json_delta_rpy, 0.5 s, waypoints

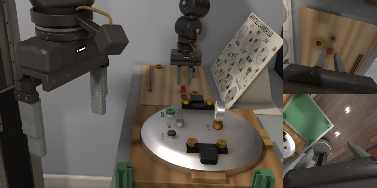R 502 -329 335, 0 0 -100, 0 -100 0, 110. L 323 493 54, -1 0 -100, -89 -46 0, 27. Base. Camera 777 -625 567, -45 78 -43, 86 50 2

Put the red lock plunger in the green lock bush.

{"right": {"position": {"x": -0.1, "y": 0.1, "z": 0.1}}, "left": {"position": {"x": -0.4, "y": -0.2, "z": -14.7}}, "base": {"forward": 0.1, "left": 0.1, "turn_left": 0.0}}
